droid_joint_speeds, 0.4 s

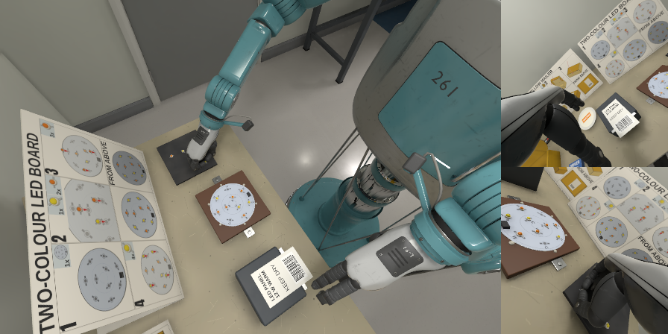R joints 24 49 -48 87 38 -35 20, 469 -310 803, 0 0 -100, 96 28 0, 0, tips 17 37 106, 19 55 108, 7 44 74. L joints 20 -4 -28 133 -14 -115 19, 397 100 1046, 0 0 -100, -100 0 0, 96, tips 15 12 123, 21 -106 124, 4 -106 125. Torso joints 400. Base. Camera 570 44 1484, -27 -36 -89, -85 53 4

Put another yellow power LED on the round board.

[0.00, 0.03, 0.01, 0.05, 0.01, -0.03, 0.01, 1.00, 0.000, 0.002, -0.002, 0.001, -0.001, -0.003, 0.000, 0.000, -0.008, 0.00, 0.00, 0.00, 0.00, 0.00, 0.00, 0.00, 0.00, 0.000, 0.000, 0.000, 0.000, 0.000, 0.000, 0.000, 0.000, 0.000, 0.000, 0.000, 0.000, 0.000]
